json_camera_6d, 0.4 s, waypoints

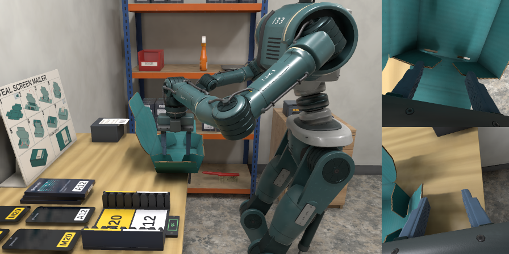R -69 -39 1383, -69 73 -3, -17 -12 98, 50. L -47 77 1055, -1 96 29, 100 1 -2, 65. Base. Camera 1252, 0 -95 -30
{"right": {"position": [-0.069, -0.039, 1.383], "rotation": [-0.706, -0.678, -0.206, -0.171, -0.119, 0.978], "gripper": 0.050}, "left": {"position": [-0.047, 0.077, 1.055], "rotation": [0.020, -0.289, 0.957, 1.000, 0.011, -0.018], "gripper": 0.065}, "base": [0.000, 0.000, 0.000]}

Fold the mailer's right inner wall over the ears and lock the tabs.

{"right": {"position": [-0.069, -0.044, 1.317], "rotation": [-0.714, -0.669, -0.205, -0.172, -0.116, 0.978], "gripper": 0.052}, "left": {"position": [-0.046, 0.087, 1.058], "rotation": [0.021, -0.290, 0.957, 1.000, 0.003, -0.021], "gripper": 0.053}, "base": [0.000, 0.000, 0.000]}
